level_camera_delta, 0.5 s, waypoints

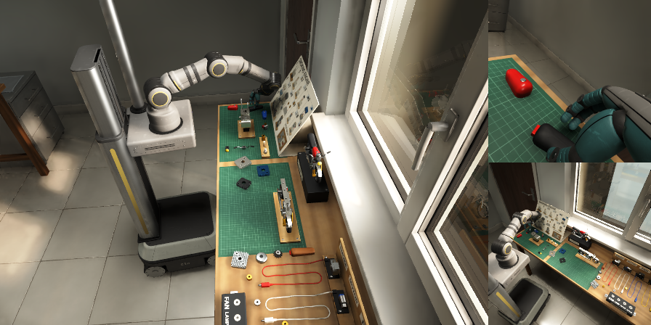R 1 968 1474, -29 95 -10, -32 0 95, 33, tips 13 17 104, 20 62 105, 5 63 105. Base. Camera 998, -3 68 73, 100 5 0

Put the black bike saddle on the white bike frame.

R497515500500500500501t500499500i500500500m500500500 B500500500
